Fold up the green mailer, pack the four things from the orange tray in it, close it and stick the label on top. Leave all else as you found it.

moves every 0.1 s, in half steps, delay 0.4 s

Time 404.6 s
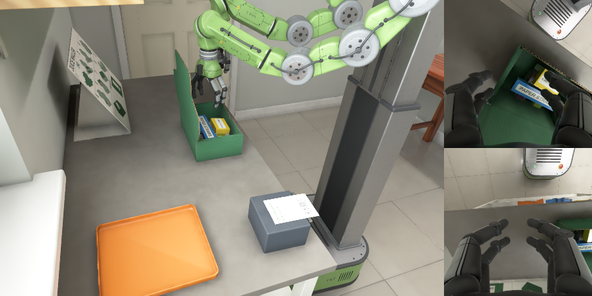C536 R498623553501600500527500404030t519477647i518523646m482523647r482477647e571584552 L488632505500600500574500433088t519552647i518449647m482448647r482551647e558589477

hold
hold
hold
hold
hold
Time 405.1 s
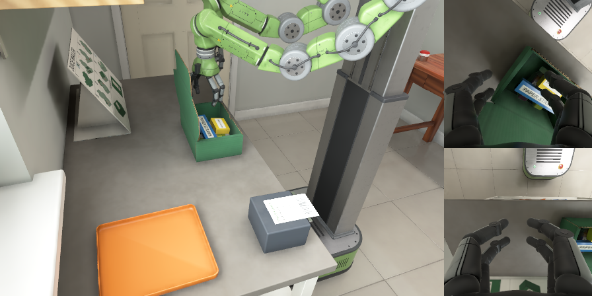C536 R492623556501600500534500406030t519477647i518523646m482523647r482477647e565584560 L486632507500600500579500438088t519552647i518449647m482448647r482551647e557589485

hold
hold
hold
hold
R497488482498486501500 L507488475499520502500t500495500i500502500m500502500r500498500
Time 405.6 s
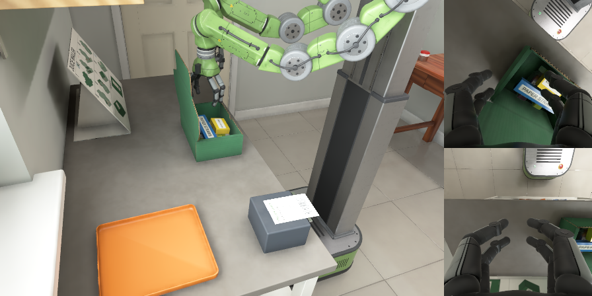C536 R492623555500600500534500406030t519477647i518523646m482523647r482477647e565584560 L486632506500600500579500438088t519552647i518449647m482448647r482551647e557589485

R489480468498468501500 L512474451499542504500t500489500i500508500m500507500r500493500
R480470455495454503500 L518462422501566504500t500486500i500512500m500511500r500489500
R477464443493444502500 L522452402500584506500t500491500i500512500m500512500r500489500
R473458436493436502500 L524448390498592506500i500512500m500512500r500488500
R470456431493430504500 L524446388498594506500t500497500i500512500m500512500r500488500
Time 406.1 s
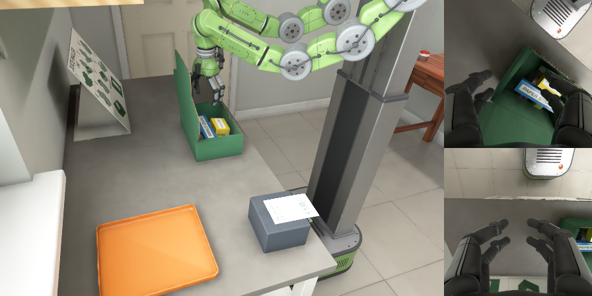C536 R492622554500600499537499407030t519477647i518523646m482523647r482477647e565584560 L486631505500600500575500434087t519551647i518449647m482448647r482551647e558589484

R468456430491428504500 L522446388498596506500t500492500i500512500m500512500r500488500
R468456430491428504500 L522446390500596506500t500488500i500512500m500512500r500488500
R468454430491430504500 L522446390503594505500t500488500i500505500m500505500r500494500
R464456431491432504500 L522446390503596503500t500495500i500505500m500506500r500494500
R456460435491438504500 L519446393503594503500t500498500i500501500m500501500r500499500
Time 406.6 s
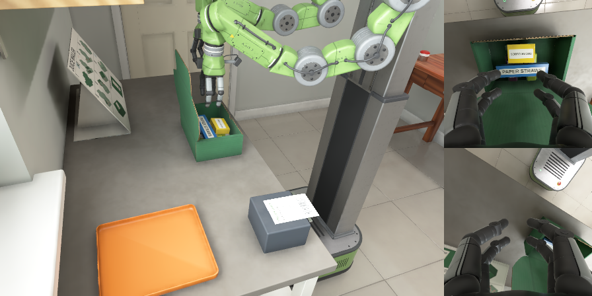C536 R484613539500600494579496439030t519477647i518523646m482523647r482477647e556575556 L491619481494600502513503401058t519538647i518465647m482464647r482536647e566587472

R447466439493444504500 L508450400503590503500t500497499i500507498m500508498r500493498
R441470445495454503500 L470456425503578503500t500497500i500502500m500502500r500498500
R441476452497464503500 L434464456501562502500t500496499i500504499m500505499r500495499
R446482464497474503500 L423472480499542502500t500493498i500509497m500510497r500490497
R457488475499482502500 L435480496498526501500t500500501i500499500m500499500r500501500
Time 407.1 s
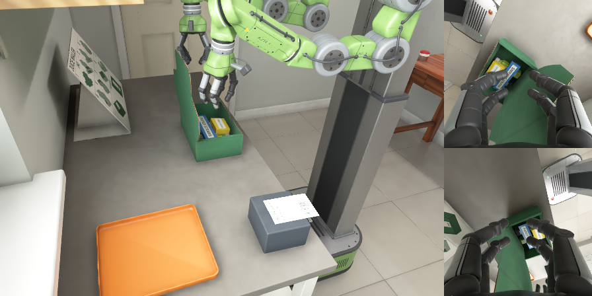C536 R475603521505599488600495497030t519477647i518523646m482523647r482477647e542563550 L496605452494599511432504426035t519526647i518475647m482475647r482525647e570572459

R478492489499492502500 L466490503498514501500t500502501i500497501
L493494504
hold
R508498500499500502500
hold
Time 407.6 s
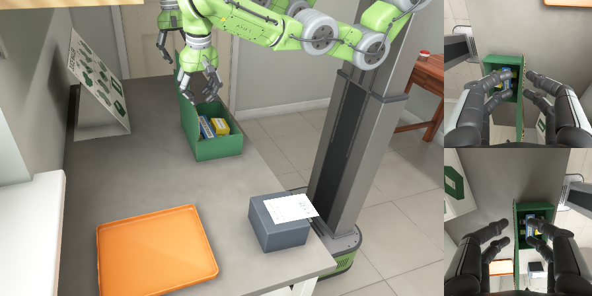C536 R460597509509599488596495529030t519477647i518523646m482523647r482477647e527553542 L482597440500599515405505468021t519519645i518483644m482483645r482516645e554555451

hold
R496502501 L498502501
R498502501 L497502503
R502500501
hold
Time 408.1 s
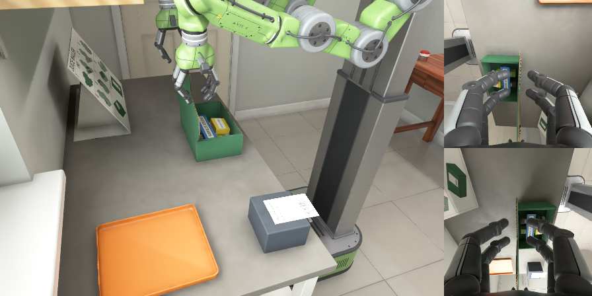C536 R460597509507599488595497530030t519477647i518523646m482523647r482477647e526553541 L481597441500599514405504470030t519523647i518478646m482477646r482522646e553555451

hold
hold
R502508501t500504500i500497500m500497500r500504500 L504508501t500496500i500502501m500502501r500498501
R502518501500498500500t500504499i500495499m500494499r500506499 L506518502500498500500t500497499i500503499m500503499r500497499
R504532499t500513495i500482494m500481493r500519493 L510532501t500493498i500509498m500509498r500491498
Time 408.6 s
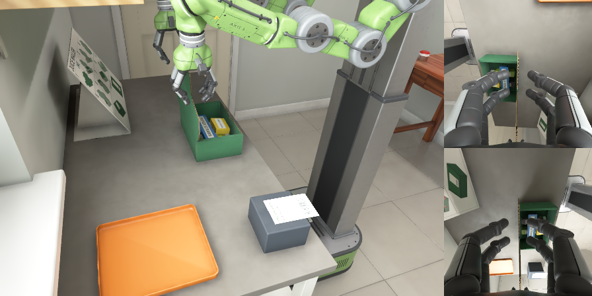C536 R459597509507599488595496530030t519477647i518523646m482523647r482477647e526553541 L480597441500599514405504470030t519523647i518478646m482477646r482522646e553555452

R506540500500498500500t500501500i500499500m500499500r500502500 L512540501500498500500t500499500i500501500m500501500r500499500
R508544500t500508498i500490497m500490497r500511497 L510544501t500496499i500505499m500505499r500495499
R506542502t500495502i500507503m500508503r500492503 L508542500t500501501i500498501m500498501r500502501
R506534502t500496501 L506534502m500499501
R504522501 L504526501
